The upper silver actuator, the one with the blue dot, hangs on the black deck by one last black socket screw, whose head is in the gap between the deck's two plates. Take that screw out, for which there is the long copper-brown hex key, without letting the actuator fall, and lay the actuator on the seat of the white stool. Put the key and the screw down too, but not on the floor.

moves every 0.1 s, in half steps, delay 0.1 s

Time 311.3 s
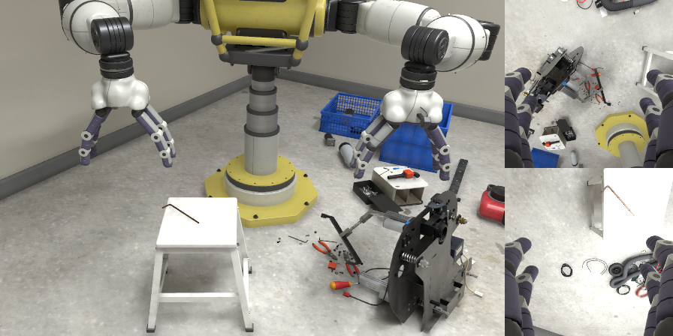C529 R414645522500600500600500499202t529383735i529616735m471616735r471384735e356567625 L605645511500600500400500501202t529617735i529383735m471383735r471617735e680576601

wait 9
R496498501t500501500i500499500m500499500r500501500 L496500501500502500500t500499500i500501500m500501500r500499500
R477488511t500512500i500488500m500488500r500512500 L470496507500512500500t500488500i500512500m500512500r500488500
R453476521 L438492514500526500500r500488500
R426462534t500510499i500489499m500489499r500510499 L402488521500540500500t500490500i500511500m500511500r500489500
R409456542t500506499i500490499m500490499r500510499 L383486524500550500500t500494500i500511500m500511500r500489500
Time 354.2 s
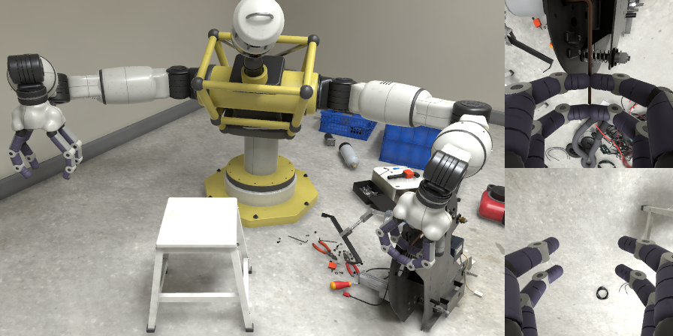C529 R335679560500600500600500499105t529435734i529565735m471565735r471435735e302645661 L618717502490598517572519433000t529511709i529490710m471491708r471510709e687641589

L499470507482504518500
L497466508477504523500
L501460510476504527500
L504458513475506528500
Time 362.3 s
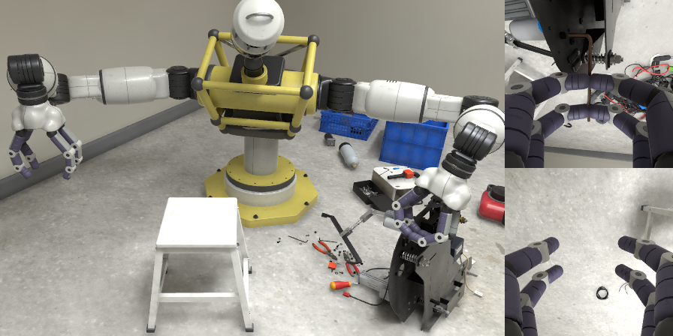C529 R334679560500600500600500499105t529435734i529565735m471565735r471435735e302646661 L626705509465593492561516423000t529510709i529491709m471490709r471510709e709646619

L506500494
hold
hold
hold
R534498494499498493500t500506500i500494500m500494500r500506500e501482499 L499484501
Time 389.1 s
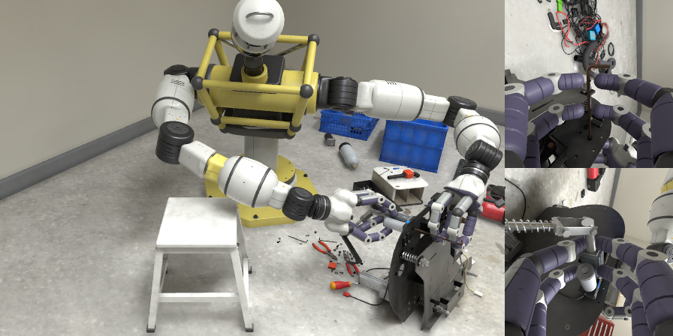C529 R619720555593530521523407530012t530485733i529523735m471528734r471469734e436664583 L652711512447553434453417471014t530520710i529480711m471480710r471520710e721671683

L506504500463506537500e473600535
L506506500467506532500e469604523
L501500499475504525500e472586511
L501500499486502517500
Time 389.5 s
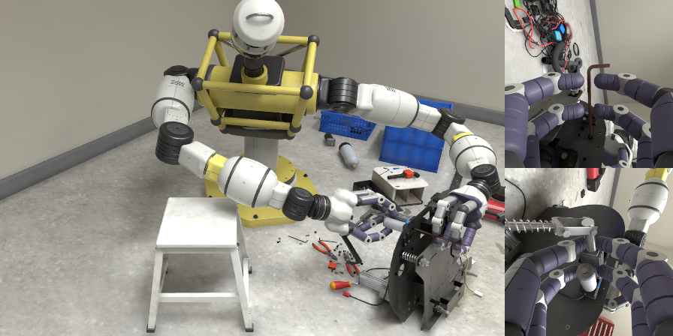C529 R619720555593530521523407530012t530485733i529523735m471528734r471469734e435664582 L652710512433518428476403498014t530520710i529480711m471480710r471520710e715694690

L500500500
hold
hold
hold
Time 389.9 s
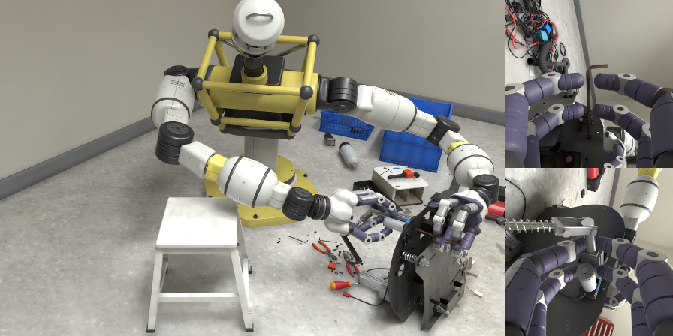C529 R619720555593529521522407530012t530485733i529523735m471528734r471469734e435664582 L652710512432512428481402502014t530520710i529480711m471480710r471520710e714697690

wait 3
Lt500495500i500505500m500505500r500496500
hold
Lt500495500i500505500m500505500r500496500
Lt500497500i500505500m500505500r500496500
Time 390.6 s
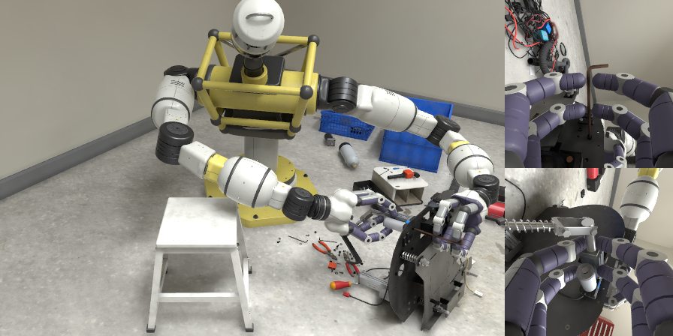C529 R619720555593529521522407530012t530485733i529523735m471528734r471469734e435664582 L652710512432512428480402502006t530515710i529484711m471484710r471516710e714696690

Rt500522490i500456475 Lt500497500i500505500m500505500r500496500
Lt500497500i500505500m500505500r500495500
Lt500499499i500503498m500503499r500497499
Lt500494496i500513492m500511493r500488493
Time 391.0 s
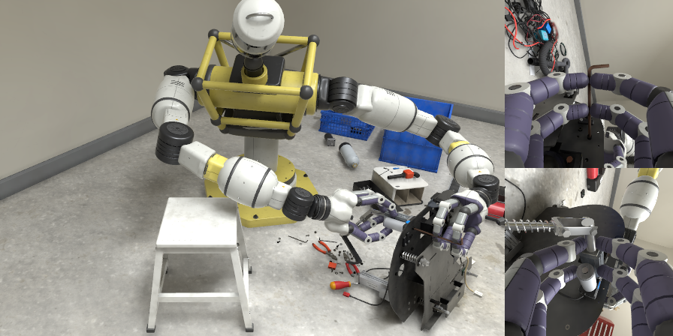C529 R619720555593529521522407530012t529485734i529523735m471528734r471469734e435664582 L652710512432512428480402502000t530512710i529488711m471489711r471513711e714697690

Lt500496497i500509494m500509494r500491494
Lm500507496r500492495
Lt500496497
Li500510494m500508495r500492496
Lt500495497m500509495r500491496
Lt500494496i500511493r500490495
Lm500510494
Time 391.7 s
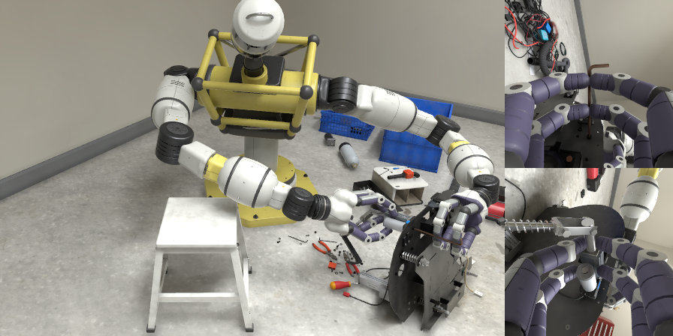C529 R619720555593529521522407530012t529485734i529523735m471528734r471469734e435664582 L652710512432512428481402502000t530512709i529489710m471490710r471512709e714696690

L500500503504498493500i500512492m500511494r500489494e507480504
L500496508516496482500e518444507
L500492511525494472500t500493495i500514491m500511493r500487493e527414504
L497492508531492469500t500492495m500512492e528402489
L494496506533494468500e525406475
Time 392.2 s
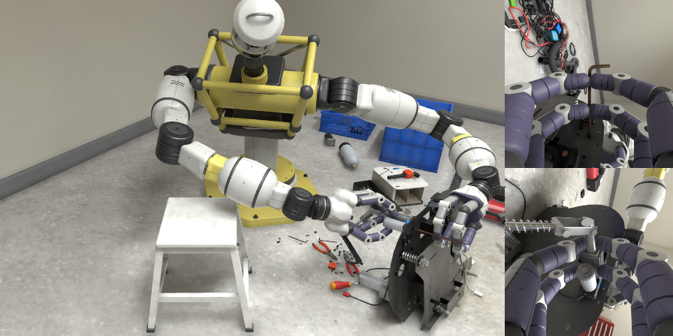C529 R619720555593529521522407530012t529485734i529523735m471528734r471469734e435664582 L653710512436525428472404492000t530512709i529489709m471490710r471512710e717688691

L492496503535496465500i500515491m500514490r500486491e521418456
L490494501541494459500e518416431
L490498501547492453500t500491494i500516490m500515489r500485490e514416404
L490496501550492451500e507418377
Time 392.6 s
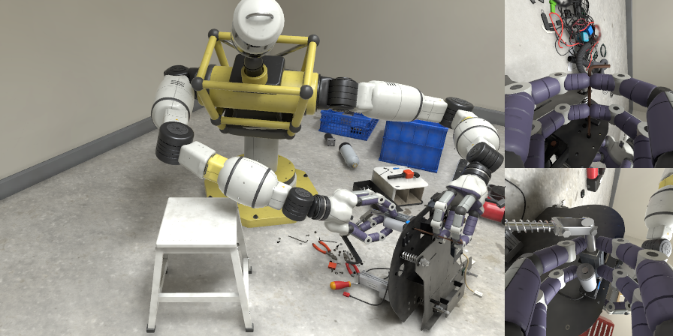C529 R619720555593529521522407530012t529485734i529523735m471528734r471469734e435665582 L653710513452560436449421464000t530512709i529490709m471490710r471512710e722666678

L492498500550492451500t500490494i500517489m500516489r500483490
L492498500550492451500
L490498499548492452500t500489493i500518488m500517488r500482489
L490500499547492453500
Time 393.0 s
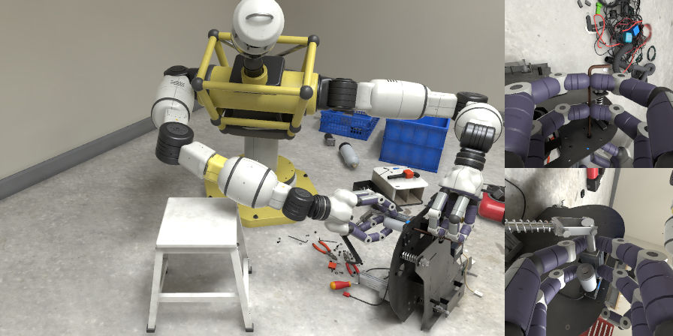C529 R619720555593529521522407530012t529485734i529523735m471528734r471469734e435665582 L654711513480589459433457440000t530512709i529489709m471490710r471512710e720652649

L490500499545492455500i500520487m500519487r500481488e448426343
L492502500544492453500e437422346
L492500500544492453500t500488492i500521487m500520487r500479488
Rm500466487 L492502500544492453500
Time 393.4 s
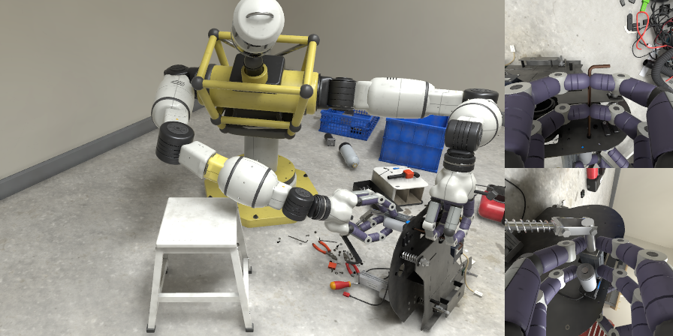C529 R619720555593529521522407530012t529485734i529523735m471528734r471469734e436664583 L654711514504599484430491429000t530512709i529490709m471490710r471512709e712641627

L492504500544492453500t500487492i500522486m500521486r500478487e401444356
L490504499544492453500
L492504500545494452500
R500498500 L492504500541494456500e384470384
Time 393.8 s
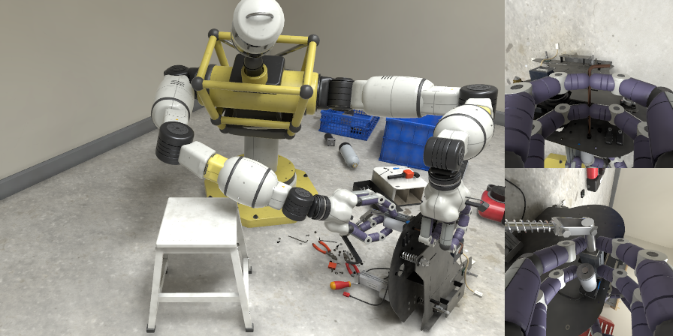C529 R619720555593529521522407530012t529485734i529523735m471528734r471469734e435665582 L655711514535592519441538429000t530512709i529490710m471490710r471512709e688629593

L490504501533496462500e391450411
L493502501521498473500t500487491i500522484m500522485r500477485e421452446
L493498504509502483500
hold
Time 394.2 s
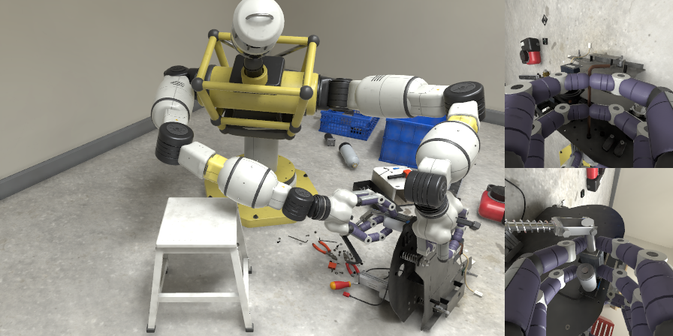C529 R619720555593529521522407530012t529485734i529523735m471528734r471469734e435664583 L655710515552576540454563438000t530512709i529490710m471490710r471512709e672622579

hold
Ri500455474 L497504506
Lt500493496i500512493m500512493r500488493
L497504506501502496500t500499500i500501500m500501500r500499500e492488497
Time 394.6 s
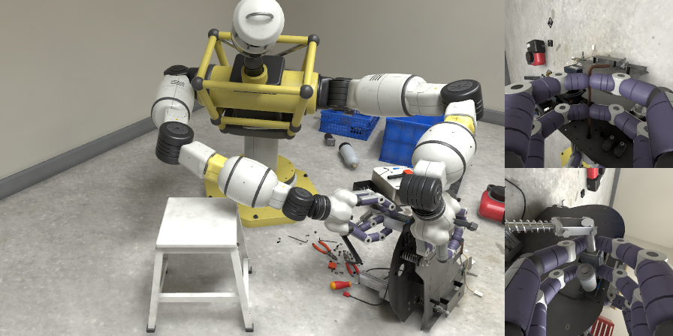C529 R619720555593529521522407530012t529485734i529523735m471528734r471469734e435664582 L655710514553575539454564438000t530512709i529490710m471490710r471512709e672622580

Lt500502500i500498500m500498500r500502500e486488494
L496502504501502496500t500505500i500496500m500496500r500504500
Lt500508500i500491499m500490500r500508500
R499498499 Li500492500r500509501
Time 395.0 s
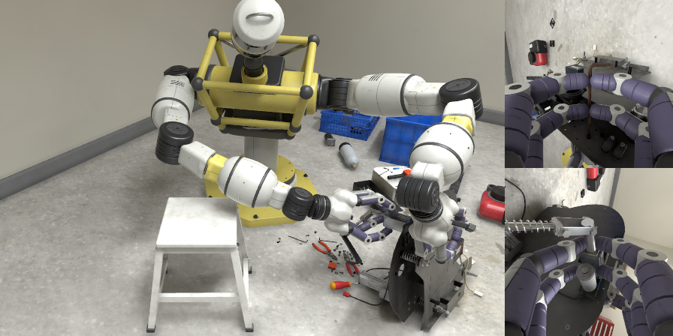C529 R619720555593529521522407530012t529485734i529523735m471528734r471469734e435664582 L655710515555574540456566439005t530517710i529486710m471486710r471516709e670620579

Lm500494501r500504501
L503502500497500503500
L507506501483504517500t500500501
L510510504469506531500
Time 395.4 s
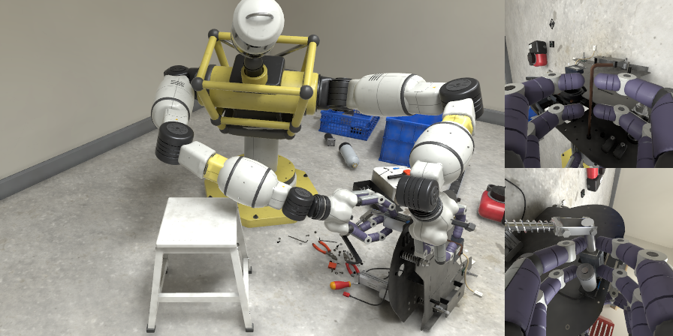C529 R619720555593529521522407530012t529485734i529523735m471528734r471469734e435664582 L655711515552577536453562437014t530520710i529480710m471480710r471521710e673620581

L510506504460508540500
R500500500 L504502501459508541500
L504498501458508542500
L506498503459508544500e607550633
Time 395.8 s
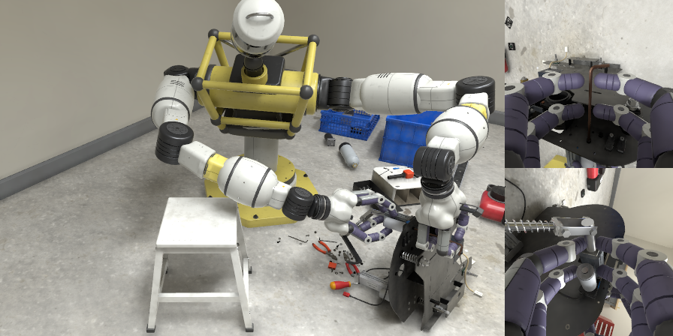C529 R619720555593529520523407530012t529485734i529523735m471528734r471469734e435664582 L655712514531595509436528428014t530520711i529480710m471480710r471520710e696625603

L506500503459508544500
L503502503460508542500e585570636
L503500503460508542500
R499498499 L501498501460510542500
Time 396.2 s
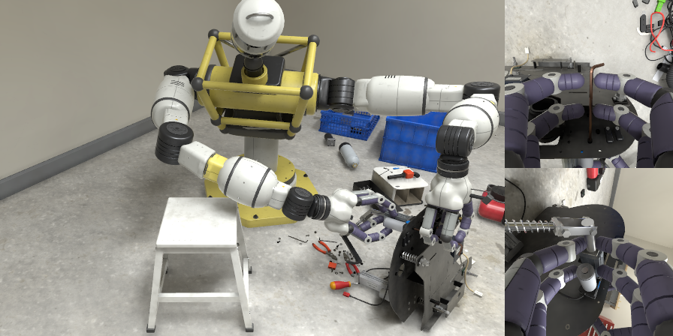C529 R619720555593529520523407530012t529485734i529523735m471528734r471469734e435664582 L654713513504598480430489430014t530520711i529480710m471480710r471520710e713638630

L503502503460510542500
L504504504459510544500
L503500503456510544500e531586650
L506502503453508547500
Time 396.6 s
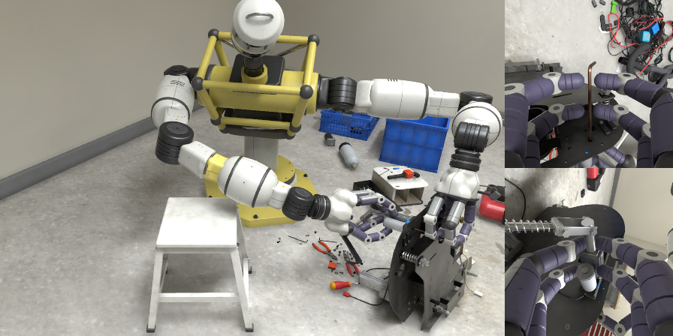C529 R619720555593529520523407530012t529485734i529523735m471528734r471469734e435664582 L653713513479588458432456441014t530520711i529480710m471480710r471520710e720653650

L507500504449510551500
R499500499 L507504504448512552500
L508502503449510551500
L507502501455508545500
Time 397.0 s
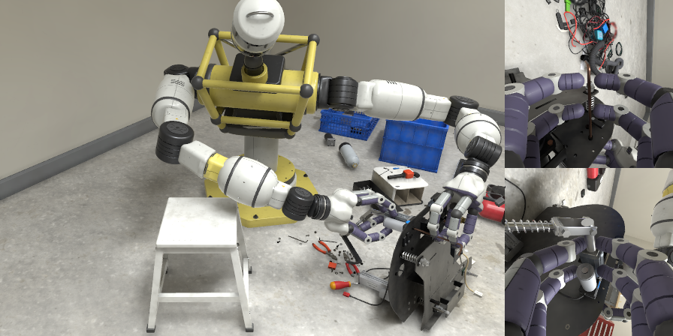C529 R619720555593529520523407530012t529485734i529523735m471528734r471469734e435664583 L652711512447555435451418470014t530520711i529480710m471480710r471520710e721672682

L507502501458506542500e477592557
L506504500462506538500e475592537
L507506499469504534500e470598521
L504502499473504527500e470590510
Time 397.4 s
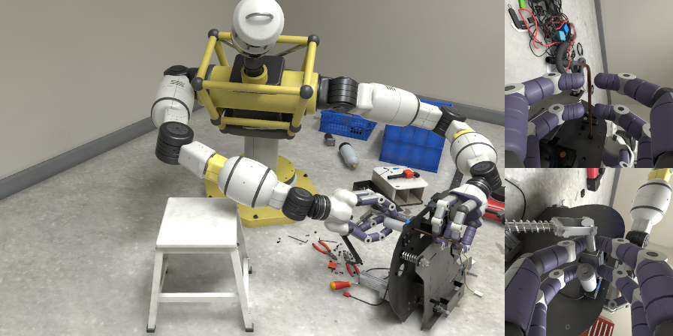C529 R619720555593529521523407530012t529485734i529523735m471528734r471469734e435664582 L652710512434521428474404495014t530520711i529480710m471480710r471520710e717690690

L500500500
hold
hold
L500502500501500501500
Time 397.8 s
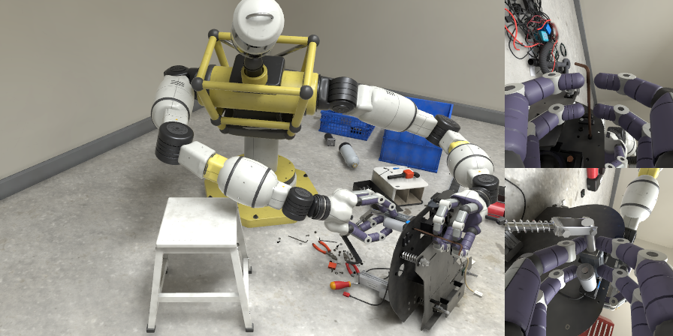C529 R619720555593529521522407530012t529485734i529523735m471528734r471469734e435664582 L652710512432512427480402502014t530520711i529480710m471480710r471520710e714696691

L500500500
hold
Lt500495499i500504500m500505500r500495500
hold
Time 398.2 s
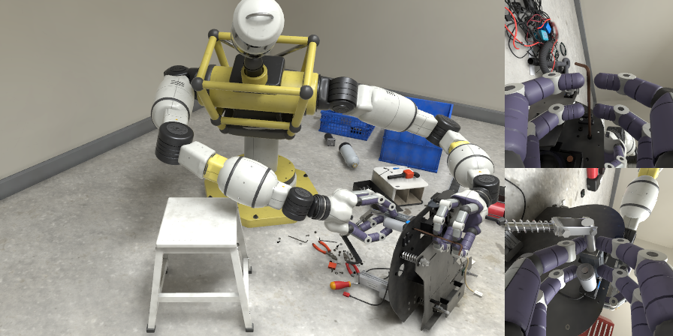C529 R619720555593529521522407530012t529485734i529523735m471528734r471469734e435664582 L652710512432512428480402502012t530519711i529481710m471481710r471519710e714696690

Lt500495500i500504500m500505500r500495500
Lt500497500i500505500m500505500r500495500
Lt500497500m500505500r500495500
Lt500497500i500505500m500505500r500499500
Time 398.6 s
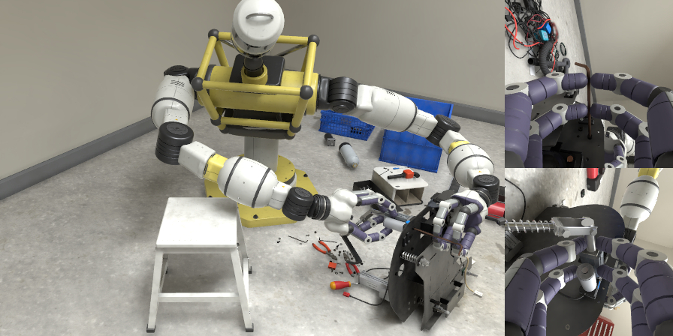C529 R619720555593529521522407530012t529485734i529523735m471528734r471469734e435665582 L652710512432512428480402502002t530514710i529486710m471487711r471514711e714696690

Lt500496500i500499500m500504500r500501500
Lt500500499i500501499m500502499r500497499
Lt500499498i500504497m500504497r500494497
Lm500505497r500493497
Ri500454473m500467487 Lt500498499i500505498
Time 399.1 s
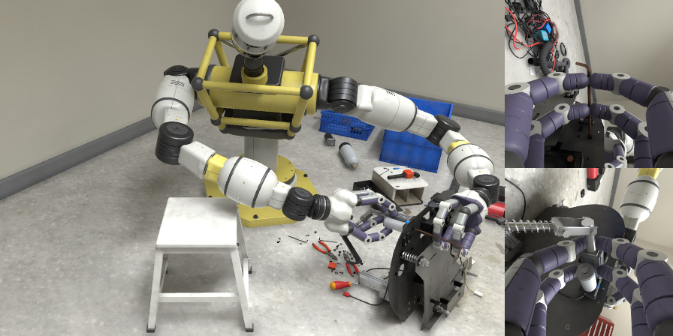C529 R619720555593529521522407530012t529485734i529523735m471528734r471469734e435665582 L652710512432512428480402502000t530512710i529488710m471490710r471513711e714696690

Lt500497499i500505498r500493497
Li500506498m500505498
Lt500496498i500506497m500506497r500492496
L500500500500498497500i500507496r500492496
L500498506510496490500i500508496m500507496r500491496e510468504
L501494510521494479500t500495497m500508496e521434507
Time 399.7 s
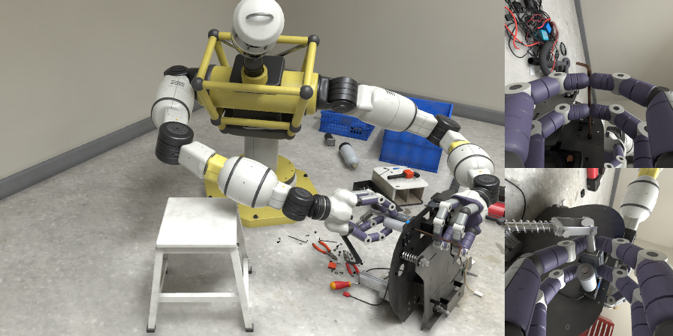C529 R619720555593529521522407530012t529485734i529523735m471528734r471469734e435665582 L652710512432513428480402501000t530511710i529488710m471490710r471513710e715694691

L499490510530494470500i500509495m500508495r500490495e528408494
L494494506531494466500i500509495m500510494r500490494e528400480
L492496503534494466500t500495497i500510495r500489494e523414463
L492496503538494462500t500494497i500511494m500511493r500488493e520418446
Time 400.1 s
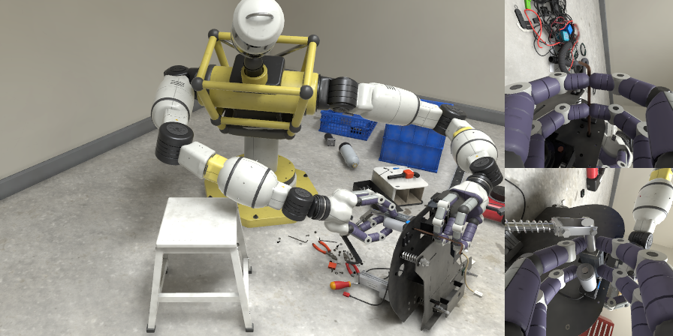C529 R619720555593529521522407530012t529485734i529523735m471528734r471469734e435665582 L653710513439536429465408484000t530511710i529489710m471490711r471512711e719681690

L490498501544492456500e517412418
L490496499550490451500t500493496i500512493m500512492r500487492e511412387
L490498499550490451500e503420367
L492498500548492452500i500513492m500514492r500486492
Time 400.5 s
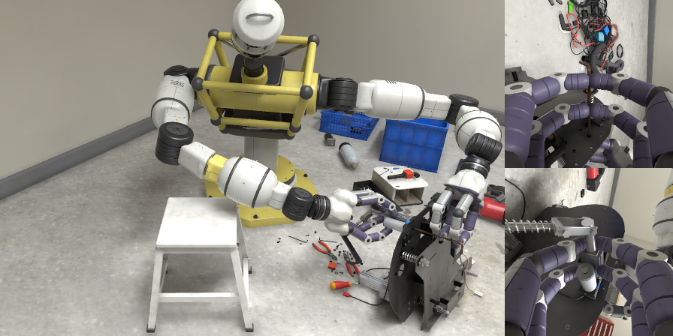C529 R619720555593529521522407530012t529485734i529523735m471528734r471469734e435665582 L653710513462573444442434453000t530511710i529489710m471490711r471512711e722660668

L490500499548492452500t500492495i500514491m500514491r500485491
L492500497548492452500
L492500497545490452500t499491494i500515490m500515490r500484490
L490500499544492453500e442424343
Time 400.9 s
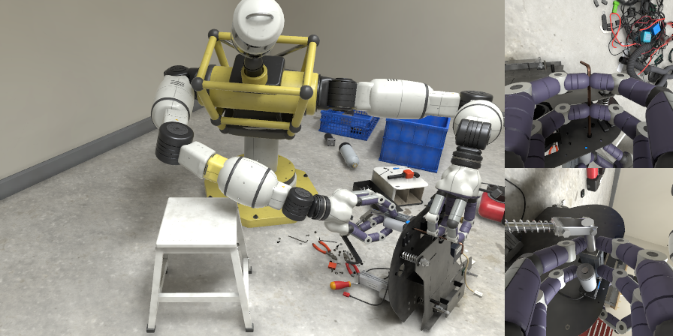C529 R619720555593529521522407530012t529485734i529523735m471528734r471469734e435665582 L654711513486593466431466436000t530511710i529489710m471490710r471512710e719650646

L492502497544492453500t500490494i500517490m500516490r500482490e431422346
L492502497544492453500e417424349
L493504499542492452500e407438356
L493502499542492452500
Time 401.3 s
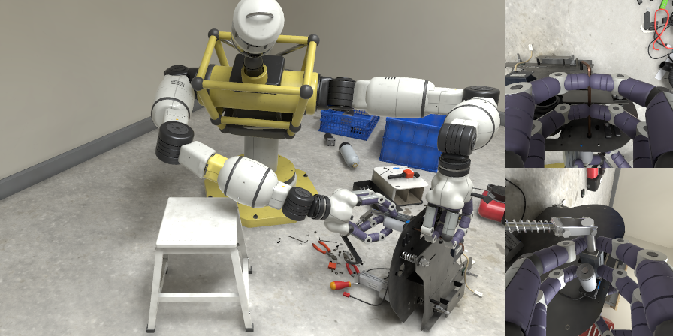C529 R619720555593529521522407530012t529485734i529523735m471528734r471469734e435665582 L655711514518598499433512427000t530511710i529490710m471490710r471512710e702633609

L493504499542492452500
L493506499541492453500
L492506500535494459500e391466399
L493506501528498466500e403452425
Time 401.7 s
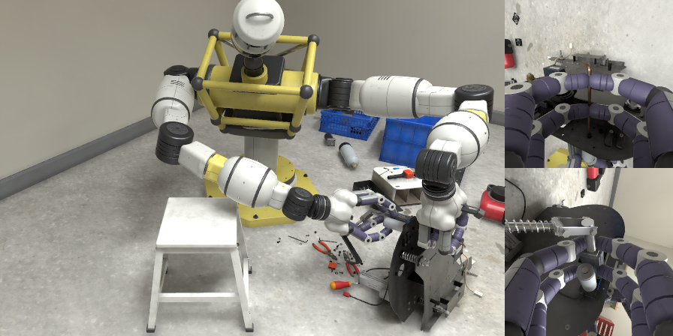C529 R619720555593529521522407530012t529485734i529523735m471528734r471469734e435664582 L655710514541587526444547431000t530511710i529490710m471490710r471512710e686628590

L494502503517500477500e434458456
hold
L497502506
hold
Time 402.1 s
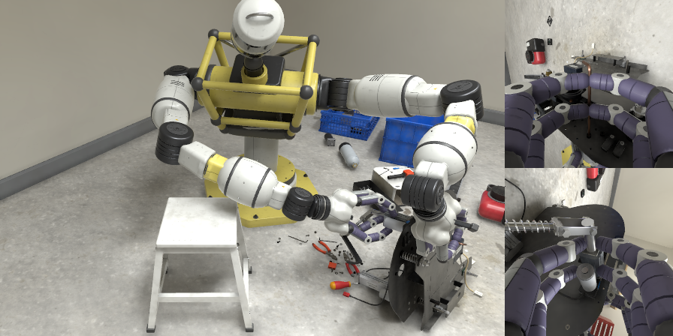C529 R619720555593529521522407530012t529485734i529523735m471528734r471469734e435665582 L655710515552575540454564438000t530511710i529490710m471490710r471511710e672622579

Lt500492495i500513492m500514492r500485492
L499504504499502496500t500497498i500505497m500506497r500494497
L499504504503502494500t500501500i500499500m500499500r500501500e487490493
L499504504503502494500t500503500i500497500m500497500r500503500e487486496
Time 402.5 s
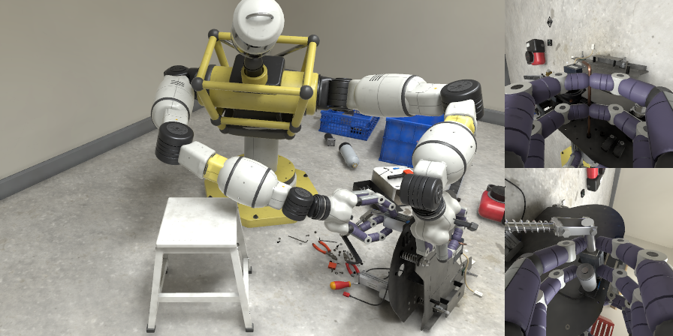C529 R619720555593529521522407530012t529485734i529523735m471528734r471469734e435665582 L655710514553576539455564438000t530511711i529490710m471490710r471511710e672621579

Lt500505499i500495500m500495500r500505500e493490499
Lt500509500i500491500m500490500r500510500
Lt500506500r500509500
Lr500504500
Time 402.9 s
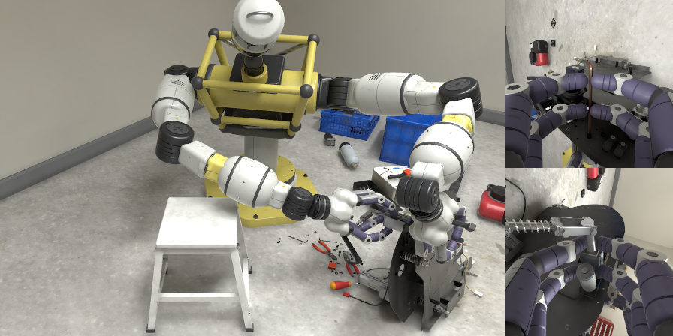C529 R619720555593529521523407530012t529485734i529523735m471528734r471469734e436664583 L655710515555574540456566439010t530519710i529483710m471483710r471519710e670620579

Lm500499501
L503500500493502507500
L507508501479504521500r500499500
L511510503466506534500
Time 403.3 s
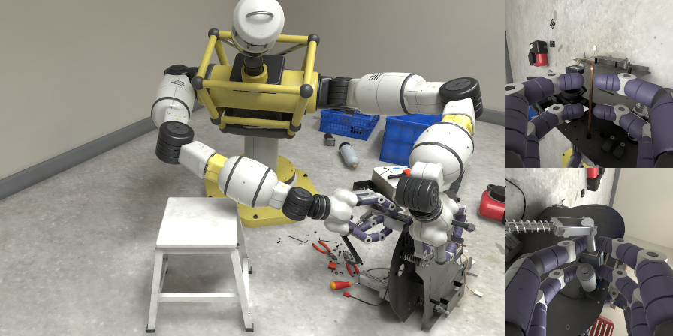C529 R619720555593529521522407530012t529485734i529523735m471528734r471469734e435664583 L655711515553576537453563438015t530520710i529480711m471480711r471521710e675620583

L508504503460508540500
L504500501458510542500
L504498501458508542500
L506500503459508544500
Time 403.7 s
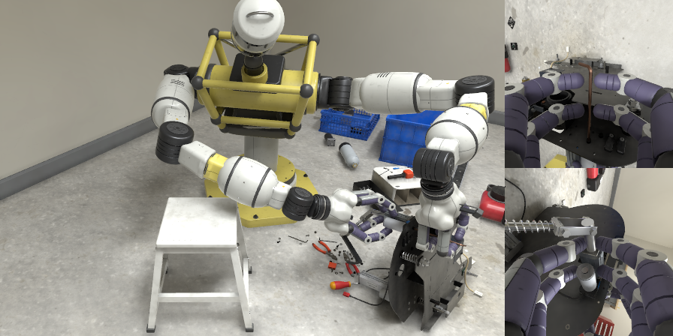C529 R619720555593529520523407530012t529485734i529523735m471528734r471469734e435664583 L655713514533594510437530428015t530520710i529480711m471480711r471521710e697625605

L504500504459508544500e593564636
L503500503460508542500
L501500501460508542500
L503502503460510542500
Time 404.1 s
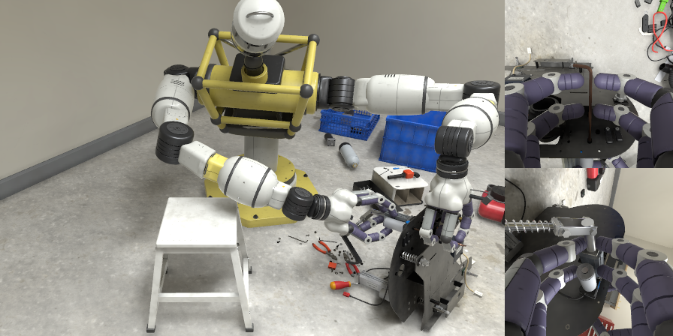C529 R619720555593529520523407530012t529485734i529523735m471528734r471469734e435664583 L654713513505598482430491430015t530520710i529480711m471480711r471521710e714639631

L503502503459510544500
L503502503458510545500
L506502503453510547500e530586654
L504502504453510547500
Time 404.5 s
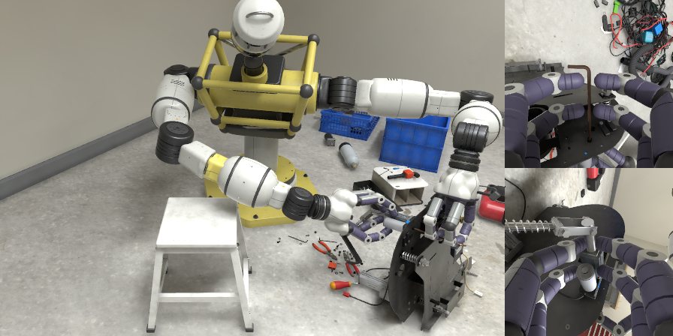C529 R619720555593529520523407530012t529485734i529523735m471528734r471469734e435664583 L653713512476587456433453442015t530520710i529480711m471480711r471521710e722657658

L506500506449510551500e505576647
Rt500521490 L511498506446510554500e496590640
L507500501452508548500e487592606
L507502501456508544500
